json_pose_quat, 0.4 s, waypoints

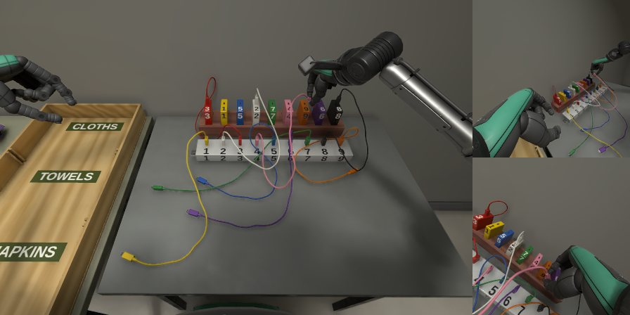R 594 -198 220, 15 3 -99, 98 9 15, 1, tips 15 37 124, 16 60 125, 7 45 63, -10 43 56, -22 42 51. L 423 312 325, 3 -57 -82, -91 33 -26, 13, tips 15 -27 124, 15 -67 126, 6 -44 74, -10 -40 66, -22 -39 60. Base. Head 0 48. Camera 99 0 580, 63 0 -77, 0 -100 0
{"right": {"position": [0.594, -0.198, 0.220], "rotation": [0.048, 0.673, 0.736, 0.061], "gripper": 0.001, "thumb": [0.015, 0.037, 0.124], "index": [0.016, 0.060, 0.125], "middle": [0.007, 0.045, 0.063], "ring": [-0.010, 0.043, 0.056], "little": [-0.022, 0.042, 0.051]}, "left": {"position": [0.423, 0.312, 0.325], "rotation": [0.149, 0.519, -0.802, 0.257], "gripper": 0.013, "thumb": [0.015, -0.027, 0.124], "index": [0.015, -0.067, 0.126], "middle": [0.006, -0.044, 0.074], "ring": [-0.010, -0.040, 0.066], "little": [-0.022, -0.039, 0.060]}, "base": [0.000, 0.000, 0.000], "head": [-0.001, 0.836]}

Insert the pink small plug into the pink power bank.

{"right": {"position": [0.687, -0.173, 0.220], "rotation": [-0.016, 0.687, 0.715, 0.132], "gripper": 0.000, "thumb": [0.018, 0.062, 0.114], "index": [0.020, 0.035, 0.115], "little": [-0.021, 0.041, 0.052]}, "left": {"thumb": [0.016, -0.027, 0.124], "index": [0.015, -0.067, 0.125], "middle": [0.006, -0.043, 0.074], "ring": [-0.010, -0.040, 0.065], "little": [-0.022, -0.039, 0.059]}, "head": [-0.003, 0.833]}
